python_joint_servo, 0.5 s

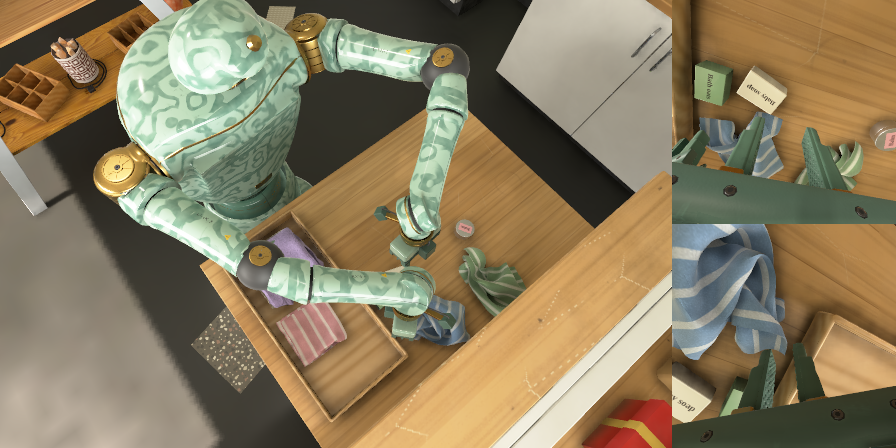R joints 105 -8 -102 36 -122 94 -17, 692 -23 57, 18 -12 -98, 54 -82 20, 20. L joints 123 23 -113 91 -107 81 -140, 602 103 110, 18 -1 -98, 4 100 -1, 41. Torso joints 178. Base. Camera 657 -196 1011, -25 24 -94, 70 71 -1
right.servo_j([1.828, -0.132, -1.788, 0.629, -2.124, 1.645, -0.295])
right.gripper.move(0.020)
left.servo_j([2.142, 0.404, -1.972, 1.580, -1.871, 1.422, -2.450])
left.gripper.move(0.041)
torso.move(0.178)
base.move(0.000, 0.000, 0.000)

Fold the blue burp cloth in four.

right.servo_j([1.811, -0.139, -1.789, 0.608, -2.124, 1.628, -0.300])
